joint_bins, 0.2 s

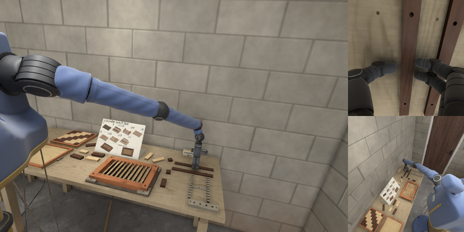R joints 52 63 -89 18 -65 24 -110, 471 -1073 8, -6 3 -100, -93 35 7, 37, tips 0 -31 159, 15 29 160, -15 28 160. Torso joints 923. Base. Camera -637 -641 790, 94 -18 -29, -16 -98 9

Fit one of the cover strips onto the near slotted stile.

129 127 119 127 132 135 133 62 128 128 128 128 128 128 128 128 128 127 128 128 128
